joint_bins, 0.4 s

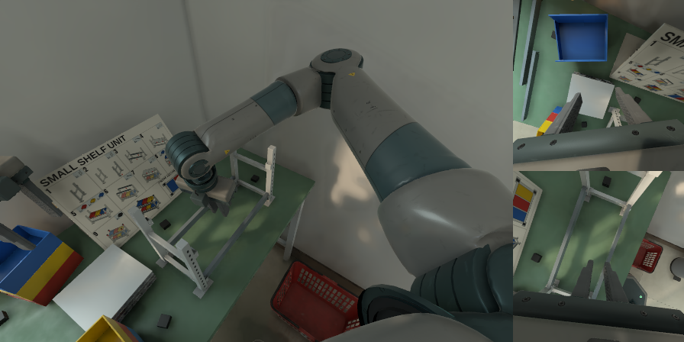R joints 95 25 -104 124 -101 88 -34, 501 -101 183, 16 -16 -97, -72 -70 0, 23. L joints 102 51 -103 106 -82 83 -67, 584 296 250, -2 -3 -100, 87 -50 0, 74. Torso joints 752. Base. Head -26 45. Camera 130 -34 700, 64 -31 -71, -44 -90 0

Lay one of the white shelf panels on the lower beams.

139 109 146 114 148 126 74 33 108 129 125 122 116 116 64 160 128 128 128 128 128 128
